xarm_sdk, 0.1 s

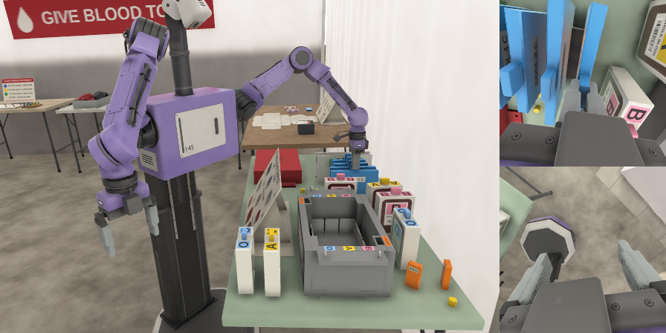R 374 -405 323, 0 0 -100, 0 -100 0, 94. L 381 607 182, 0 0 -100, 64 -77 0, 12. Base. Camera 1016 -671 724, -66 66 -36, 72 69 -5
right.set_servo_cartesian([374.4, -405.1, 323.3, 180.0, 0.0, 0.0])
right.set_gripper_position(850)
left.set_servo_cartesian([380.7, 607.2, 182.5, -179.9, -0.1, 40.0])
left.set_gripper_position(105)
base.move(0.0, 0.0, 0.0)

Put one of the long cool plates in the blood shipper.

right.set_servo_cartesian([374.0, -405.6, 323.4, 180.0, -0.1, 0.0])
left.set_servo_cartesian([381.0, 607.4, 217.3, -179.8, -0.2, 40.0])
left.set_gripper_position(2)
